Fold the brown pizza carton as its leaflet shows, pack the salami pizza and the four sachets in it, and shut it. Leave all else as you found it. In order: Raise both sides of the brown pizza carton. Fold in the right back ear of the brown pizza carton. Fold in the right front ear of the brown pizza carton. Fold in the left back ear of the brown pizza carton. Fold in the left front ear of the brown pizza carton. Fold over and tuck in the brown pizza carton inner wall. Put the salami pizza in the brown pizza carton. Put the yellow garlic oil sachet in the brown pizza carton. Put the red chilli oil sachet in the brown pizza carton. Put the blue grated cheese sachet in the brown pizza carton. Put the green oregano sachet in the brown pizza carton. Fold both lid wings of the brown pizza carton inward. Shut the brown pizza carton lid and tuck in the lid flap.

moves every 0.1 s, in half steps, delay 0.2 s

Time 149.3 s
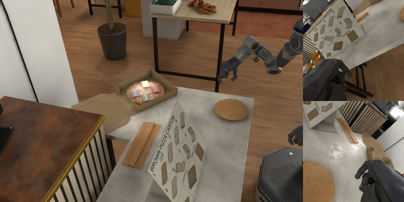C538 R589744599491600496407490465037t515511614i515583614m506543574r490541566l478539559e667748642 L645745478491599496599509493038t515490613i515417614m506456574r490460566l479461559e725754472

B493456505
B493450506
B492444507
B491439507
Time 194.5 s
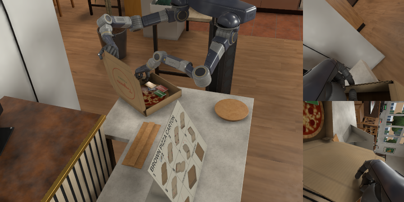C538 R426712612456563436584505447037t515511613i515583614m506544574r490540566l478539560e462705715 L469774650486599490592509461003t515466606i518439607m507456564r490457556l478459551e555728589

Lt498517507i497482507m500500506r500503504
Lt499512506m500500505r500501505l500500502
Rt501500500 Li500497502m500500503l500500502
Lt500503501m499500503
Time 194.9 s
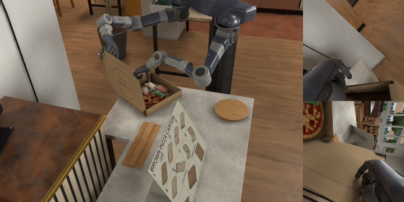C538 R426712612456563436584505447037t515511613i515583614m506544574r490540566l478539560e462705715 L469774650486599490592509461035t514487613i515418614m507457571r490461562l479461556e555728589

Lm499500503r500500502l500500502
Lm499499504l500500502
Lt501501500r500500501
Lt502501500l501500502
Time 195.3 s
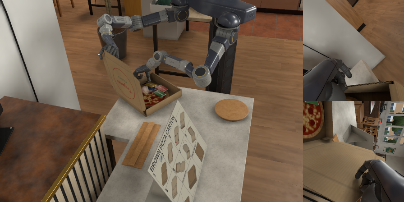C538 R426712612456563436584505447037t515511613i515583614m506544574r490540566l478539560e462705715 L469774650486599490592509461037t514489614i515417614m506457573r490460566l478461558e555728589

L501486501m500499503
L501454501e488472492
L504430493499500501500t500499500m501500500e492460485
L511426477497502503500m501500498e506462479
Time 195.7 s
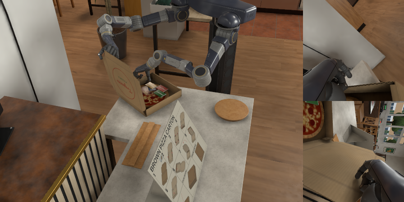C538 R426712612456563436584505447037t515511613i515583614m506544574r490540566l478539560e462705715 L469769650486599490592509461038t515490613i515417614m506456576r490460566l479461560e554725588

L518430454497504506500e532470466
L527434427496508510500e559476454
L533438407496510513500e582476448
Rt500500499 L535440396495510514500e595478452
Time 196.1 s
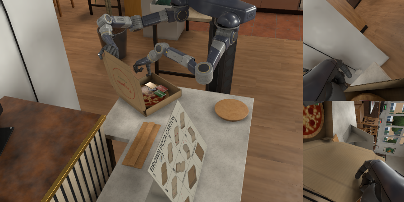C538 R426712612456563436584505447037t515511613i515583614m506544574r490540566l478539560e462705715 L472754640481597488590512458037t515489613i515417614m507456574r490460566l479461560e561718581

L538440393495510514500e601482460
L539440391495510514500e598486472
L536442391495512514500e591492482
L535442393493512516500e580498490
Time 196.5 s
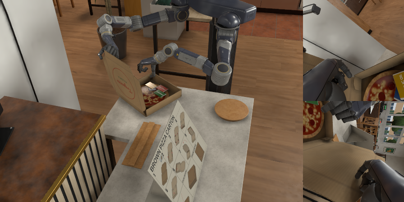C538 R426712612456563436584505447037t515511613i515583614m506544574r490540566l478539560e462705715 L479741616469594486585520451037t515489613i515417614m507456574r490460566l479461560e582714572

Rt500500501 L531442397489516517500
L524444402481522518500
Rt500500501 L514448409474528519500
L507452416467532521500
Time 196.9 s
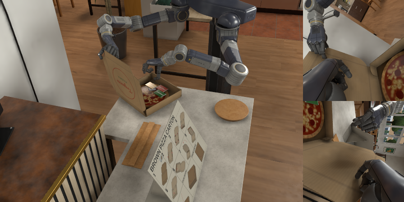C538 R426712612456563436584505447038t515510613i515583614m506544574r490540566l478539560e462705715 L485728593455588483575526439037t515489613i515417614m507456574r490460566l479461560e597715571

L500454421458538524500
L496454425454542525500e484498499
Rt500501500 L493456425453542527500e477492498
L492456424451542528500e467488497
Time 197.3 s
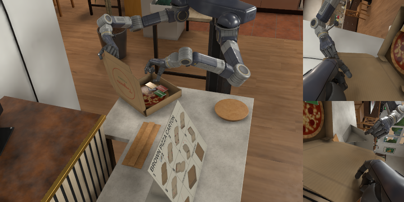C538 R426712612456563436584505447038t515510614i515583614m506544574r490540566l478539560e462705715 L485717575435572476550516415037t515489613i515417614m507456574r490460566l479461560e597716571

L495464444461534521500
L499482475479516511500
hold
hold
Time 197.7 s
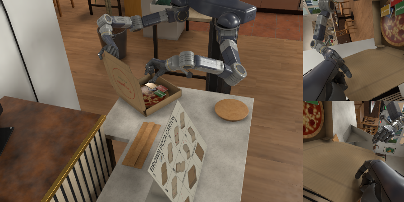C538 R426712612456563436584505447038t515511614i515583614m506544574r490540566l478539560e462705715 L483710562420555476528498404037t515489613i515417614m507456574r490460566l479461560e592714571

hold
hold
Rt501501499
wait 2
L477504487498504496500
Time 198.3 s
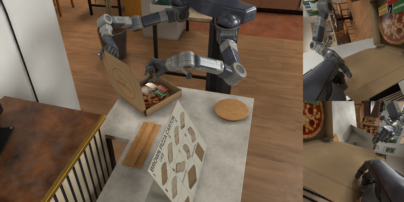C538 R426712612456563436584505447037t515511613i515583614m506544574r490540566l478539560e462705715 L483710562420555475528497404037t515489613i515417614m507456574r490460566l479461560e593714571

L451508470496508493500
L441508475497506494500
L447506489497502497500
L463502507e465486505
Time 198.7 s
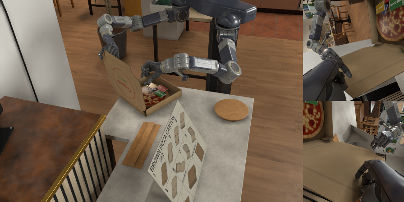C538 R426712612456563436584505447037t515511613i515583614m506544574r490540566l478539560e462705715 L474712558421557478524495403037t515489613i515417614m507456574r490460566l479461560e582710571

L477496525500500500500e483490503
Rt500499500 L481496532
R503500503 L483498530500498500500
R504500501503498503500t500499501 L491500524497492494500
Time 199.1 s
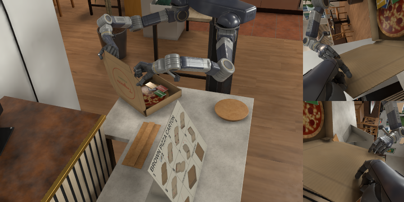C538 R426712612456563436584505447037t515511613i515583614m506544574r490540566l478539560e462705715 L468712561421557478523495403037t515489613i515417614m507456574r490460566l479461560e577708572

R509500503507498507500 L501500517493484487500
R511500502507500510500t500500501 L507498513491480486500
R511500505507502510500 L507496513493480487500
R511500505505512510500t500501500 L507498513493476493500
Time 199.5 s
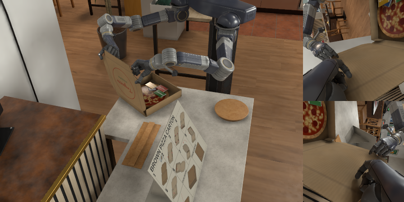C538 R427712612454564439585511448038t515510614i515583614m506544574r490540566l478539560e462704715 L467712564428562468533488406037t515489614i515417614m507456574r490460566l479461560e578705571

R511502505502522510500 L506498511490472499500e520482494
R511502505499528510500t500501499 L507500513490472502500e522480494
R511500505499530510500i499499501 L507500513490472502500
R514500502499528510500t502502499 L506500514492472503500t501499499
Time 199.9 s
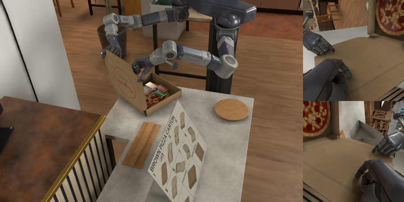C538 R429712613442561447576518437039t514509614i516583613m506544574r490540566l478539560e461705720 L468712566438561451549482415039t514490614i515417613m507456574r490460566l479461560e582701570

R516500501499526507500e498488514 L505500515493474502500
R516500501497524506500e497486509 L505500518493476502500i499499502
R517498499497524506500t503503498i499501502e499488504 L503498520494476503500t503498498i499498502
R518498498496522499500i499502502e500494497 L502496521502478504500t503497498
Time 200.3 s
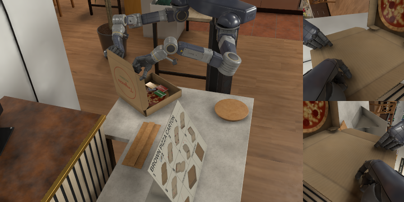C538 R431712614430558457563520425038t513509614i515581613m506544574r490540566l478539560e461703724 L470712568447558438564479426038t513491614i516420613m507456574r490460566l479461560e585697569

R518496495493520493500t504504498i499504502e500496497 L499494521507482507500i499495502
R520494494490518490500 L498494523512484508500i498493502
R524492492487516488500i497507502 L497492527516484509500t504496498i498492502
R525490491484510479500t506504498i497508502 L495490528523490511500i498491502
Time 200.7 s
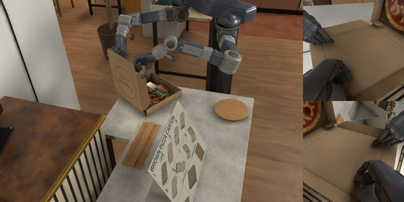C538 R433712614427559464553515417036t512509613i516578614m506544574r490540566l478539560e461703725 L471712570453559435573485434037t513491613i516422614m507456574r490460566l479461560e585696569

R525490491481504471500i497509502 L495488528530496515500t506495498i498491502
R524490489479500470500t506506498i497509501 L495490526533500515500i498492501
R524490489479500470500 L495492526534502513500t505494498e504530501
R520492494481498468500t506506499i499505500 L498492520534504513500
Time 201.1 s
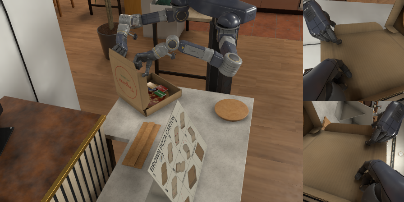C538 R437710614438567459551495414039t514509613i514584615m506544574r490540566l478539560e461707726 L470710574449567445576505435041t514491613i515414616m507456574r490460566l479461560e586701569

R513494498481494468500 L502494513534504513500i500502499
R510494501482494469500t505505499i500500499 L505494510534506513500t504495499i501505499
R510496501484494471500i501497499 L505494510531506510500i501505499
R508498500490494482500i501495499 L502496507519504507500
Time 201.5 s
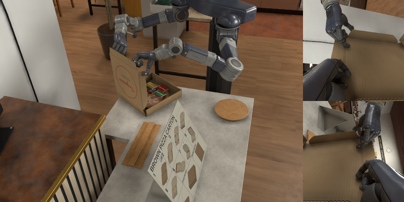C538 R439708614455573448550472418039t516512613i514588615m506544574r490540566l478539560e462714726 L471709577441573464573528437039t515489613i514414615m507456574r490460566l479461560e588709570

Rt503503499 L499500507507502504500
hold
R510502495500500497500t503502499
Rt503502500
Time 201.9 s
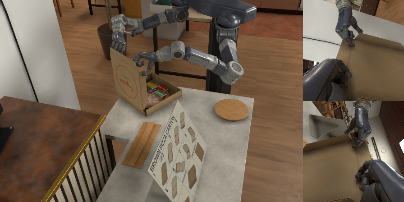C538 R440708614461573444549465420036t516512613i514583614m506544574r490540566l478539560e463716727 L471708577439573471571535439037t515488613i515416615m507456574r490460566l479461560e589712570

Rt503502500 Lt503497500
R507500496499498499500t503502500
Lt503497500
hold
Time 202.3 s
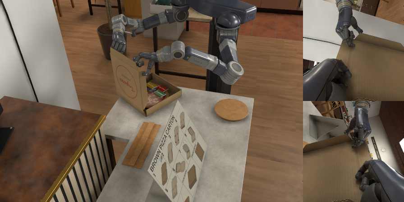C538 R440708614462574444548465420037t515511613i514583614m506544574r490540566l478539560e463716726 L471708577439573471571535439038t515489613i515416615m507456574r490460566l479461560e589712570

Rt503502501i500500501 Lt504497501i501500501
R510500504490494490500t505497509i501508511e504516504 L506498511512508508500t505503509i501492511
R516494515475484477500t500488513i500517511 L519494515527516518500t501512512i500483510
R518490522466478468500t504488510i501517506 L529492513536520526500t505512510i500483506
R518490525465476467500t502494504 L530490512538522530500t504506504e511584532
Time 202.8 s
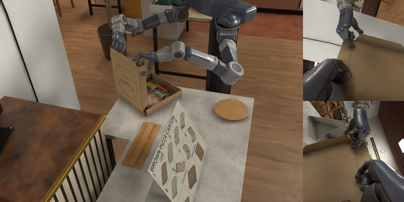C538 R441708615467572440549458423047t515505618i514590622m506544574r490540566l478539560e464720728 L472707578435572478567542439047t515495618i515410622m507456574r490460566l479461560e590718572

R519492529465474467500t511501501 L533492512538524530500t509499502e504580537
R521496533465472470500t509504501i500503499 L537496513536526529500t506496501e497576541
R522500535467472471500 L540500516533528529500t506495501e491570544
R524504536465470473500 L540502519532530530500e487562543
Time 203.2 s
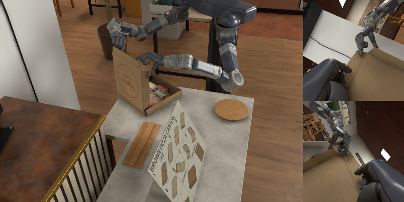C538 R445705620495559419548430446066t515490624i515599626m506544574r490540566l478539560e470734727 L479705581420559508546569445068t516509624i515397624m507456574r490460566l479461560e592735579

R528506535468468476500t506507502 L540506521529532527500
R529508533474466481500t505507502 L539508523523534525500t504493502
R532510530477466487500 L536510523516534521500t503492502
R533512529481466491500t504508502 L533512526512534517500
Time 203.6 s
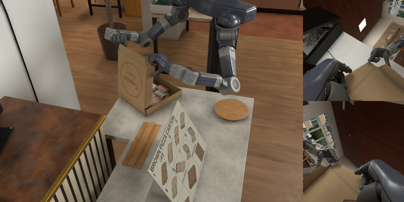C538 R451704628522539411542413473067t517490624i515601625m506544574r490540566l478539560e475741725 L488705585415539536520587454069t517510623i515397625m507456574r490460566l479461560e590745587

R533512526483466495500t504508502 L532510527508534515500t502491502
R533510526484466496500t504508502 L532510527506534514500
R527506518489474498500t503509502 L523506522505526510500t502489503
R519502507 L510502515e493496499
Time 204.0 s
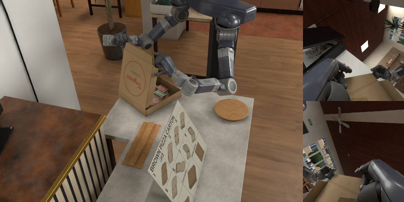C538 R457707635545527415542409494067t517490624i515601625m506544574r490540566l478539560e476742722 L495706590423527557500591458070t517511623i515397625m507456574r490460566l479461560e587747589

R511500500496494499500 Lt501489502
Rt502509502 L499500510502502504500t501490502
Rt502508501 Lt501491502
Rt502507501 Lt500492501
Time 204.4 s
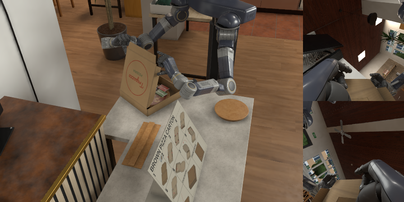C538 R459707637551525418542409499066t517491624i515601625m506544574r490540566l478539560e476741721 L498707592427525563495591458069t517510623i515397625m507456574r490460566l479461560e587747588

R508502500494494489500t501506501 L502502507511508502500t500493501
R509510508491490475500t501504501e513514493 L507510504526514505500t500495501
R509516511493486469500t501503500e515518492 L509514503533516503500t501496501e475526529
R509516511496486472500 L509516505530516501500e475526529
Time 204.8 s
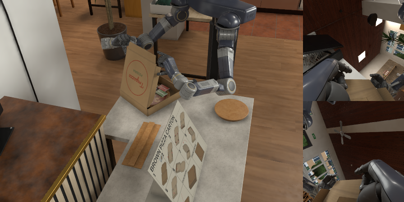C538 R459707638554521419538407501066t516491623i515601625m506544574r490540566l478539560e477742721 L499707592428522566494593463068t515510623i515397625m507456574r490460566l479461560e587748590

R514514508502486480500 L507516513518514495500t501496500
R520514505508488488500 L506516520507512490500
R530514501516492504500t504501500 L505516530492508485500
R541516497526496519500 L504516539477504478500
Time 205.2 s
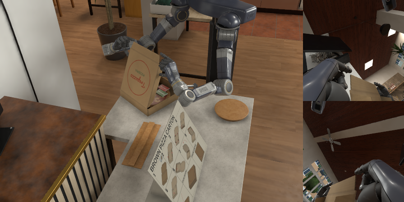C538 R460710641564513424522402502065t514493623i515602625m506544574r490540566l478539560e479745721 L502710592436513575495598478067t516509623i515397625m507456574r490460566l479461560e585751593

R550522500526498530500t503502501 L510520548467502480500
R554530507521496533500 L517530552463504487500
R556540517511490532500e505506524 L526540552466510495500t499497501e520502499
R557550527501486528500t501504501e513514521 L535550550472516507500t498497501e521508506
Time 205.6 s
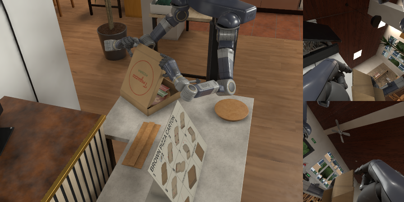C538 R468715643560538430538409484066t517491623i515602625m506544574r490540566l478539560e479745727 L504715599441538571510591460067t517509623i515397625m507456574r490460566l479461560e590750591

R555558529492482526500e520522514 L538556547475518512500t497496501e523514513
R550560528488482524500t499504500e522522509 L537558543478518515500t496494501e518518519
R545558526488482524500 L534558537479516516500t495494501e512520522
R540558524487484523500t498504500 L531558534479516519500t494494501e511520524
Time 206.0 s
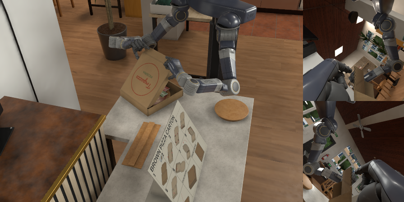C538 R478727649556552436559420487067t518490623i515602625m506544574r490540566l478539560e482749732 L512727608447553566503579439070t518512622i515397625m507456574r490460566l479461560e596752594

R537558521487486523500t498505501 L528558532479516519500
R535560519488486522500t498505501 L525558529479514519500
R526544513489490514500e514510511 L518544522485510513500t494494501
R514520505
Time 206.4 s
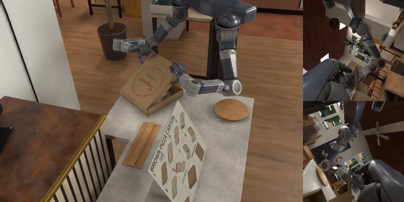C538 R485740654552558437574433499068t517489622i515602625m506544574r490540566l478539560e487754734 L519740614447558562488568427070t517512622i515397625m507456574r490460566l479461560e599757599

R508506500497496500500 L500504508
Rt499506501 Lt495493501
Lt494493501
Rt498506501
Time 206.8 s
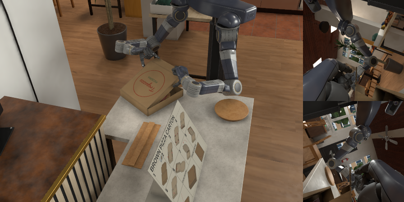C538 R486744656550559436577437502068t516489622i515602625m506544574r490540566l478539560e488754736 L521744615446559560485563424071t516512622i515397625m507456574r490460566l479461560e599758601

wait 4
Lt494493501
hold
hold
hold
Lt494493501
hold
hold
hold
Lt493493501
hold
hold
Lt494492501
Rt498505501
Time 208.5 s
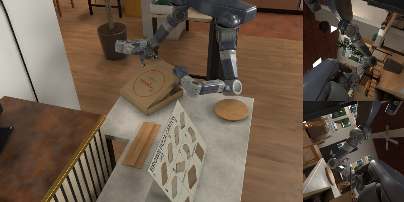C538 R486744656550559436577437502068t516490623i515602625m506544574r490540566l478539560e488754736 L521744615447559560485563424071t514513622i515397625m507456574r490460566l479461560e599758601

hold
hold
R492496514t499514503i500496500e489490509 L511494491t498492503i500505501e508490486
R480488530t500517500i500489500e479480522 L526486475t500494502i500512501e520480475
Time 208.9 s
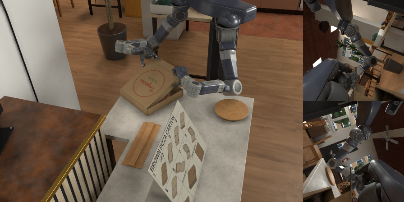C538 R486744656550559436577437502068t515489623i515602625m506544574r490540566l478539560e488754736 L521744615446559560485563424070t514511623i515397625m507456574r490460566l479461560e599758601

R477470533499500499500t501517493i500490500e479478522 L527470468501500501500t502494502i500509501e519478474
R482454525503508503500t501511489i500494498 L522456468501492496500t502489502i500506502m500500499r500500499l500500499e515480475
R499450507516526509500t500503494i500492488 L507454466501472479500t501487501i500505502m500500497r500499498l500500498e524482484
R517454488530542515500t500501496i500495493 L496460463503452462500t501499499i500500499m500501500r499500500l499500500e532484489
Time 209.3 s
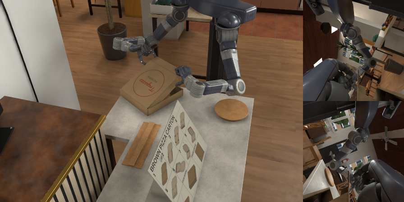C538 R482738662548560436578437500042t515509618i515590625m506544574r490540566l478539560e484750741 L525738609446560559487564424056t514503625i515407626m507456574r490460566l479461560e604753596

R528458479537554519500i500497492 L489466462503440453500t500503498i500496498r500500501l500500501e538482489
R532462472539558520500t500503498i500500502 L483470462501434449500t500503499i500495498e533478485
R530466468537558516500t500506498i500495501m500500498r500501498l500500498 L480478462505432447500t500498499i500501499e524478484
R531472464533558512500t500500499i500499497m500500501r500501500l501500500 L482488464514434450500t501482501i501518501m500499499r500500499l500500499e521476484
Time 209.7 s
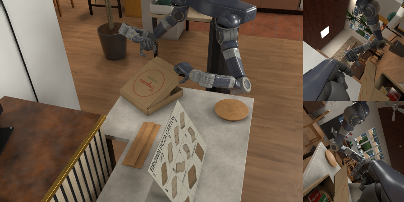C538 R485730657516581443577454456038t515511614i515584617m506544574r490540566l478539560e483747748 L523731600449577537540560431053t515500624i515406626m507457574r490460566l479461560e611749593

R534480461527556506500m500500501 L486504471525438453500t500499500i500502500m500499500r499500500l501500500e522482491
R537490458521554501500m500500501l500500501 L489520476533438457500i500498500l501500500e523492502
R538500454515552495500 L492538482543440460500l500500501e523508516
R538504451511550491500 L497550486550440465500
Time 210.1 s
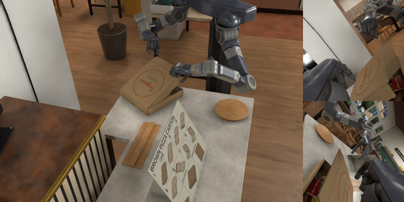C538 R491726649491592461552471420036t515512613i515582614m506544574r490541566l479539560e474736747 L520733592464588531585545471045t515494625i515412626m507456574r490460566l479461560e616745591

R539508449508548488500 L498556487551440466500t500501500
R539508449508548488500 L500558489551440466500r501500500
R539508449508548488500 L501558490553440467500l501500500
R539508449508548488500 L501558490553440467500
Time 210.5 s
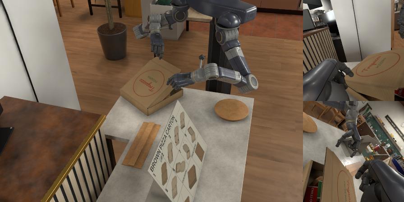C538 R499728639486595474517476404037t515511613i515583614m506544574r490541566l478539560e467728733 L520744590469581549594520526050t515497625i515410626m507456574r490460566l478461560e620750598

R538510451508550488500 L501558490554442466500e503512520
R538508451508550488500 L501558490553442464500e502510516
R538508451508548488500 L501560490551440466500e496512516
R535508454507544490500 L501554493549444469500
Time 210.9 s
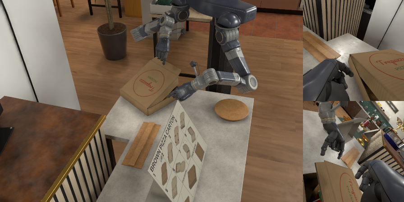C538 R508730628487598485480483404037t515511613i515583614m506544574r490541566l478539560e468720708 L519757588462566565574479564050t515497625i515410626m507456574r490460566l479461560e621754603

R522504474503528494500 L501532496530466479500
R508500494 L500510500510488493500
R500498506500502500500
R500498506
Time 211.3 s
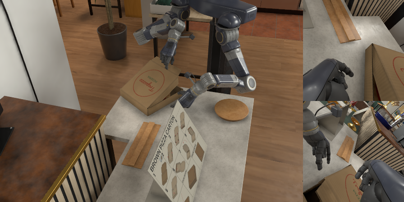C538 R513731621489599491459487410037t515511613i515583614m506544574r490541566l478539560e473717694 L519765586453557568549453573050t515497625i515410626m507456574r490460566l479461560e620756605

hold
hold
hold
R497500503
